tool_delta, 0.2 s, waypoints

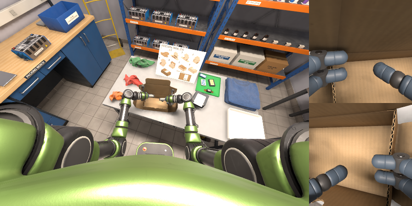R 90 806 423, -35 88 31, 93 36 0, 30, tips 0 -24 130, 12 21 129, -12 24 132. L -51 793 486, 35 75 56, 93 -21 -29, 30, tips 0 24 129, 12 -23 131, -12 -23 130. Base. Camera 872, 0 89 45, 100 0 0

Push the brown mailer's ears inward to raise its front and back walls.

R498494508504500500504t500500499i500502501m500506503 L496499506499500499504t500500500i500500500m500493504 B500500500
